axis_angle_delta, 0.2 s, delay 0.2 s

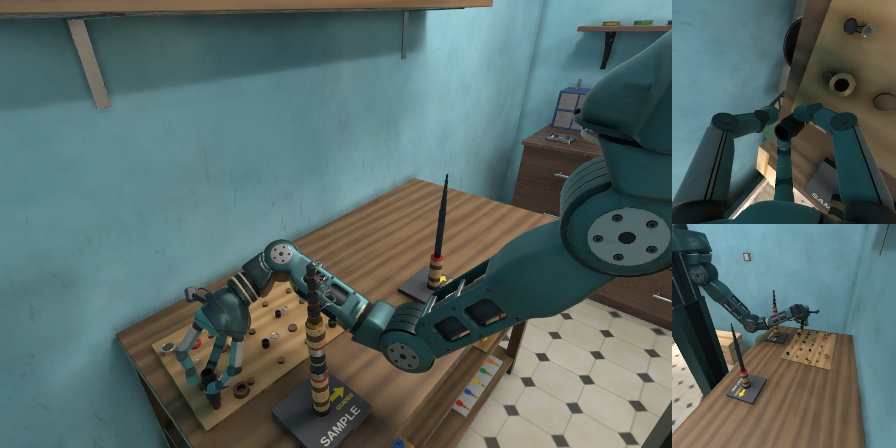R 560 254 86, 0 58 -82, -40 -75 -53, 24, tips 0 -17 150, 19 11 152, -19 11 152. Base. Camera 110 446 625, 53 -69 -49, -80 -60 -3

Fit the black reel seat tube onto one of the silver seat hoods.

position: 0.0 0.0 1.0; rotation: 0.16 0.98 -0.08 0.5; gripper: 0.9; thumb: 0.0 0.0 0.0; index: -0.7 -0.3 -0.3; middle: 0.7 -0.3 -0.3
base: 0.0 0.0 0.0
